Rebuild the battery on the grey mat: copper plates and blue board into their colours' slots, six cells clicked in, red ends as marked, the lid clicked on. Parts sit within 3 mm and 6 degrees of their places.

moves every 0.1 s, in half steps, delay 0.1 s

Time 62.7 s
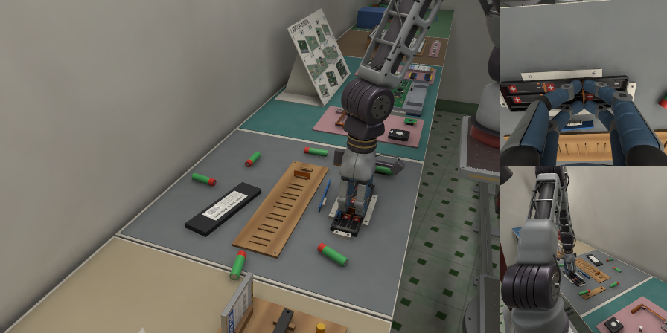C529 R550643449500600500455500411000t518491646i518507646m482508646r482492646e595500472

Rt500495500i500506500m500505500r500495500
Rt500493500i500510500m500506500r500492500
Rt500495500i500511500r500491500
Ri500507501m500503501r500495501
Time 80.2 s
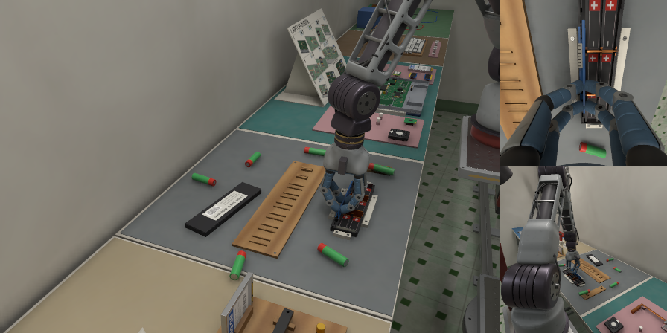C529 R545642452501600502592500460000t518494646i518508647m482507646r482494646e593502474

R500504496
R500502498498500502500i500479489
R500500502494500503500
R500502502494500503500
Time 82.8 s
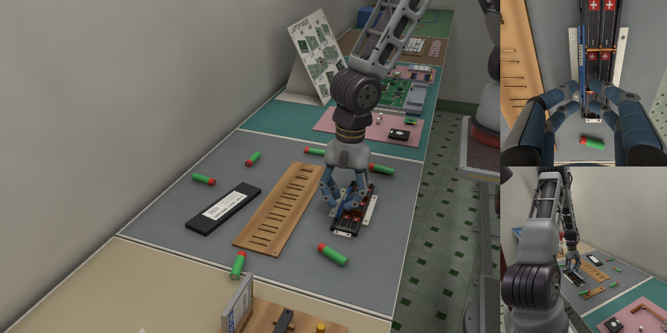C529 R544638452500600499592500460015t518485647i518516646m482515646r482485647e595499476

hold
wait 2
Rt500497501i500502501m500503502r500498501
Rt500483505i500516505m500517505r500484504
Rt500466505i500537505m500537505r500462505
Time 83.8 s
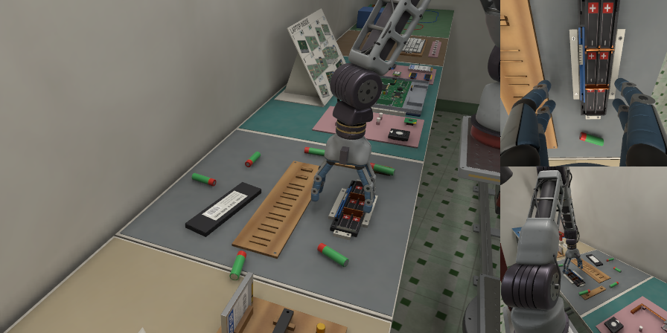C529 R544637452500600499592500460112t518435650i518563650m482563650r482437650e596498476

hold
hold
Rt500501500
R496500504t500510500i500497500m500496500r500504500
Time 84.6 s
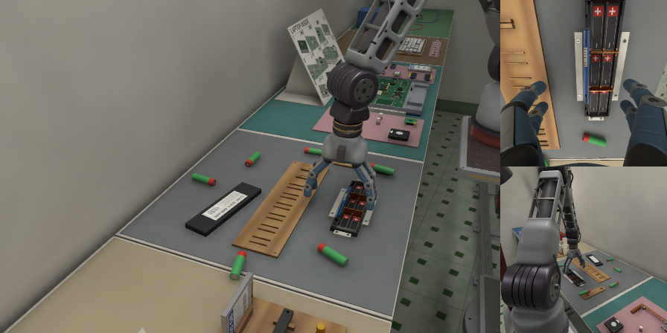C529 R542637454500600499592500460113t518437647i518566647m482567647r482434647e595498478

R455502557t500505500i500489500m500489500r500511500
R454502559t500504500i500489500m500489500r500511500
R454500561502502500500t500505500i500489500m500489500r500511500
R452502561t500506500i500489498m500489498r500511497
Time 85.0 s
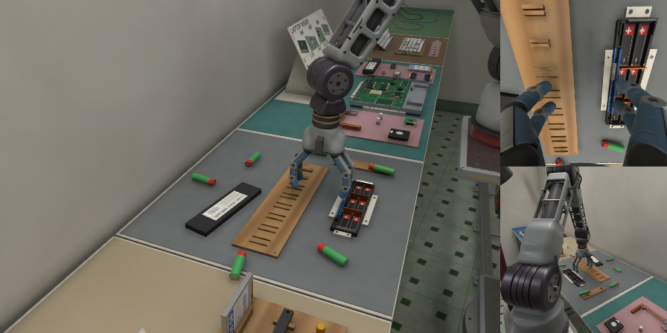C529 R533637466500600498591499459093t518445647i518553647m482553647r482447647e590501484

R452502559t500507500i500489493m500488493r500512492
R452502559t500508500i500489489m500489488r500512488
R454500559500502502500t500508496i500490486m500489486r500510487
R454502559t500509493i500490490m500490490r500510491
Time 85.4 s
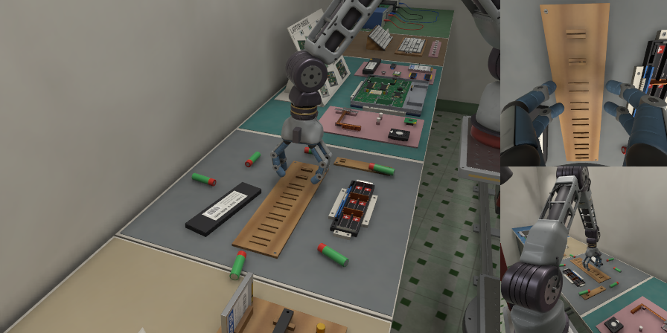C529 R522637479500600499591500458070t518453647i518538641m482538640r482463639e585504491

R452502559t500508490i500490495m500491496r500509496
R452502559502502500500t500509488i500496499m500497499r500503499
R454502559t500509491i500497500m500496500r500504500
R454502559t500509495i500498500
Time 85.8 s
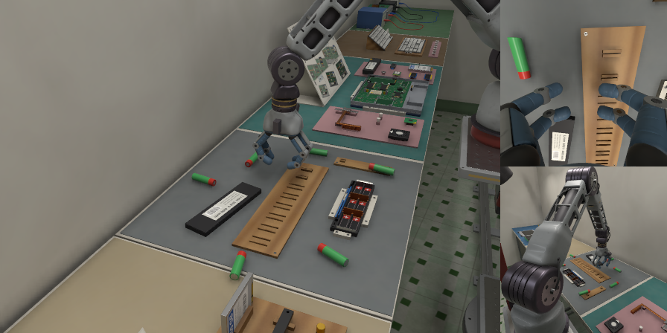C529 R512638492500600499590500457047t518465636i518527631m482527631r482473631e580509498

R454502559t500506499i500499500m500499500r500501500
R454500559500502500500t500497503i500495498m500495498r500505498
R452500559t500494502i500499500m500499500r500500499
R457502552t500499499
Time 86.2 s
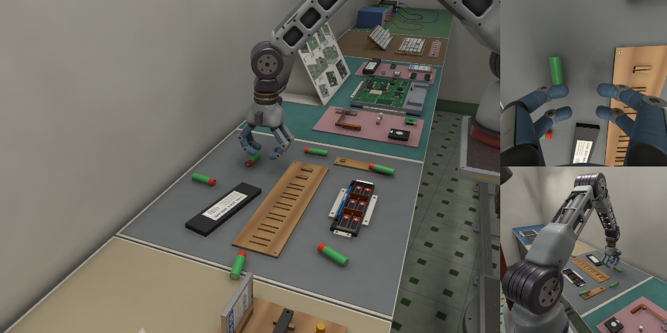C529 R502638505500600499590500456037t518472632i518525631m482525631r482475631e575514505

R466502542t500503498m500502501r500498501
R479502528t500504498
R487500515m500501500
Rt500503499
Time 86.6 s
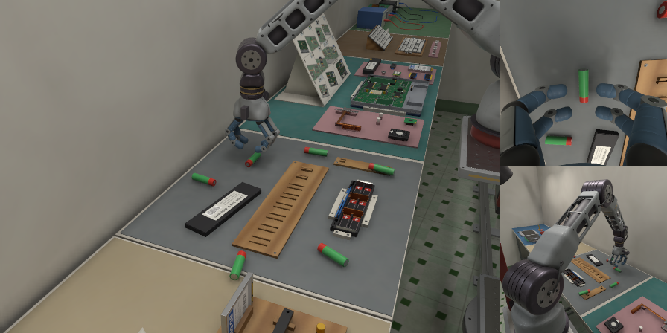C529 R495638514500600499590500456037t518471631i518525631m482525631r482475631e571520510

hold
hold
Rt500501500
hold
hold
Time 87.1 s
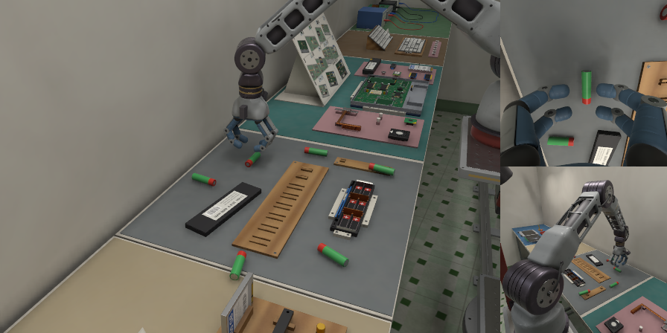C529 R494638515500600500590500456035t518474631i518525631m482525631r482475631e571520511

R506506497502502500500t500503500i500496500m500496500r500504500
R510514495t500505500i500495500m500495500r500505500
R508526495m500495500r500505500
R502534500t500503500
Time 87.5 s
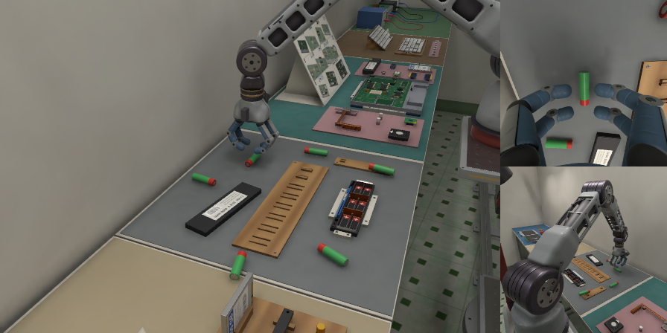C529 R496640514500600500589500455027t518478631i518521631m482522631r482478631e571520510

R500538500t500500499i500497498m500497498r500503498
R500534500t500499500i500499500m500499500r500501500
R500526500t500499500i500499500m500499500r500501500
R500512500t500503499i500495498m500495498r500505498
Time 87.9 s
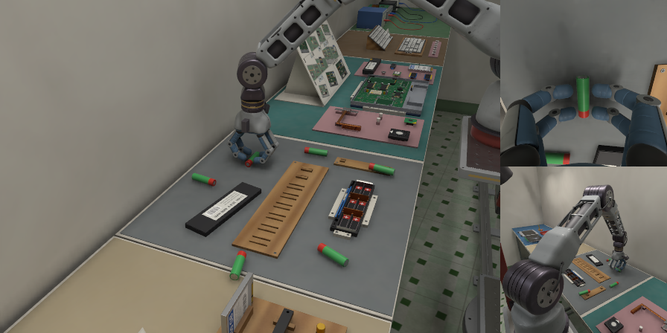C529 R496648514500600500589500455024t518479630i518519630m482519630r482481630e569524510

R500504500t500502500i500501500m500501500r500500501
R500502500r500499501
Rt500501500i500500501m500500501r500500501
Rt500504500i500496501m500496501r500505500
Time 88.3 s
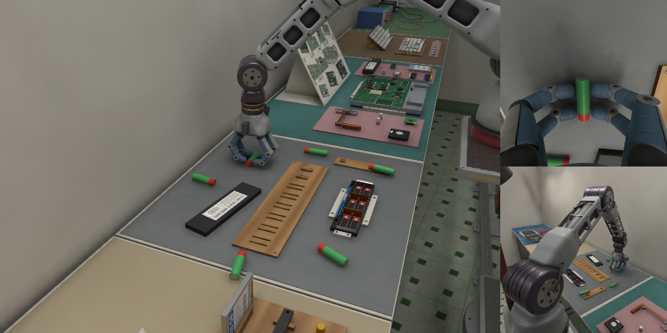C529 R496649514500600500589500455022t518481630i518519630m482519630r482482631e568525510

Rt500505500r500505500
Rt500505500i500495500m500495500r500505500
Ri500498500m500500499r500499500
Rt500500499i500497498m500497498r500503498
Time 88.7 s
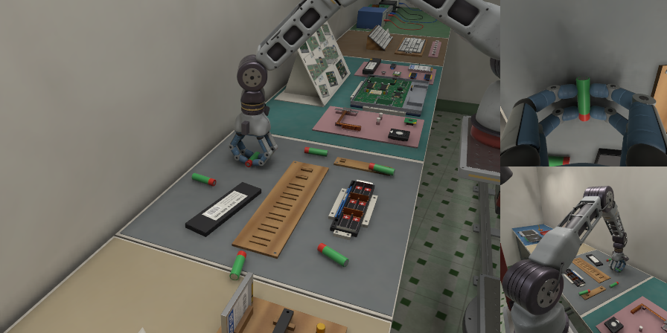C529 R496649514500600500589500455014t518485630i518515631m482515631r482485631e568525510

Rt500502498i500492496m500492496r500508496
Rt500506496i500488493m500488494r500513493
Rm500488494
hold
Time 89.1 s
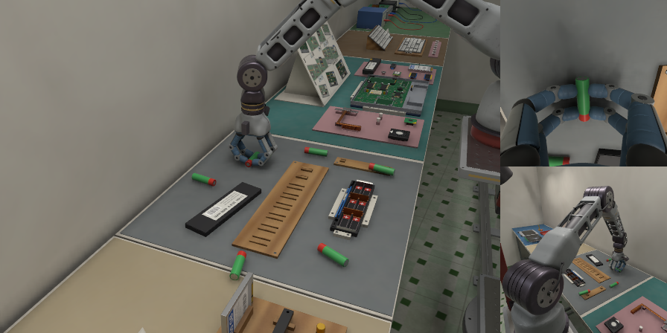C529 R496649514500600500589500455012t518485630i518514630m482514630r482486630e568525510

hold
R500486500
R500470500500502500500
R504456496500506500500
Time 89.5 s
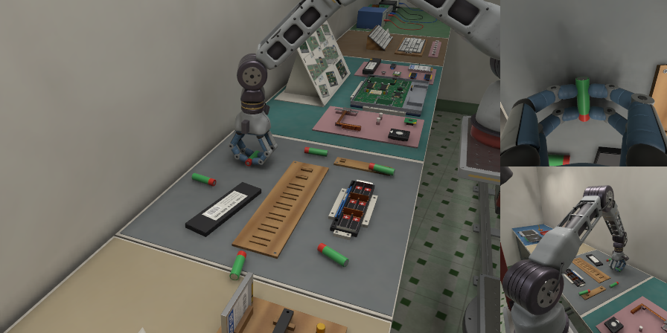C529 R496647514500600500589500455012t518485630i518514630m482514630r482486630e568524510

R511454489500516500500
R530466473500540500500
R546484457500566500500
R559496442500588500500
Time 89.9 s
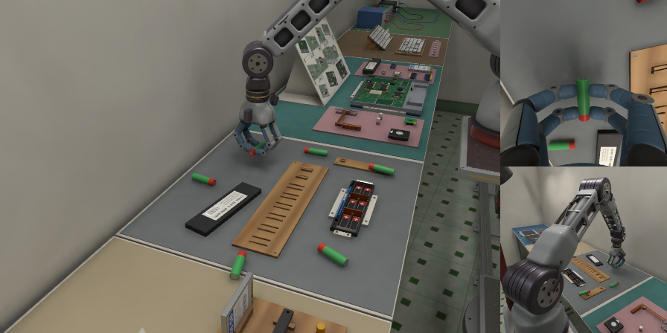C529 R500639510500600500578500437012t518485630i518514630m482514630r482486630e573517508

R566500437500598500500
R570500435500602500500
R570498435500604500500
R570498433500604498500
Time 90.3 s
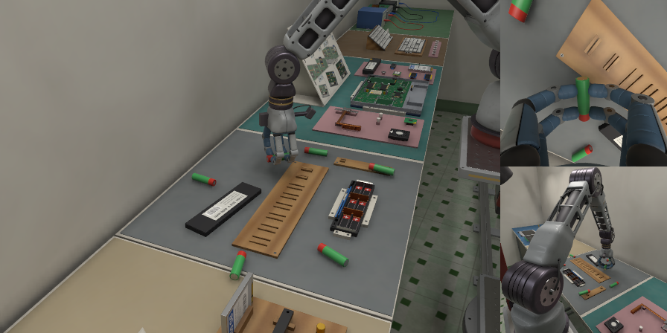C529 R514639496500600501517501401012t518485630i518514630m482514630r482486630e579509501

R568500433500604498500
R568502435500604500500
R570500435500604500500
R570500435500604500500
